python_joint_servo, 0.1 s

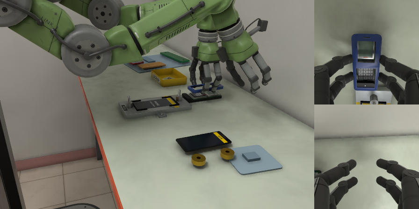R joints 3 -12 52 77 148 102 -124, 603 -224 114, 53 -2 -85, -2 -100 1, 35, tips 18 -25 147, 18 26 147, -18 26 146, -18 -26 146. L joints -28 26 25 50 134 126 -107, 562 -49 43, 2 1 -100, 0 -100 -1, 41, tips 19 27 146, 18 -30 146, -18 -29 146, -18 28 146. Torso joints 727. Base. Camera 126 -784 353, 32 85 -41, 94 -34 1
right.servo_j([0.053, -0.213, 0.907, 1.347, 2.592, 1.787, -2.157])
right.gripper.move(0.035)
right.move_thumb(0.018, -0.025, 0.147)
right.move_index(0.018, 0.026, 0.147)
right.move_middle(-0.018, 0.026, 0.146)
right.move_ring(-0.018, -0.026, 0.146)
left.servo_j([-0.484, 0.462, 0.442, 0.878, 2.339, 2.206, -1.869])
left.gripper.move(0.041)
left.move_thumb(0.019, 0.027, 0.146)
left.move_index(0.018, -0.030, 0.146)
left.move_middle(-0.018, -0.029, 0.146)
left.move_ring(-0.018, 0.028, 0.146)
torso.move(0.727)
base.move(0.000, 0.000, 0.000)

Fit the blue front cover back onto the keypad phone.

right.servo_j([0.053, -0.213, 0.908, 1.347, 2.590, 1.789, -2.158])
right.gripper.move(0.036)
right.move_thumb(0.018, -0.026, 0.147)
left.servo_j([-0.479, 0.487, 0.420, 0.852, 2.356, 2.198, -1.867])
left.gripper.move(0.026)
left.move_thumb(0.019, 0.000, 0.135)
left.move_index(0.017, 0.011, 0.128)
left.move_middle(-0.019, 0.011, 0.127)
left.move_ring(-0.019, -0.010, 0.129)
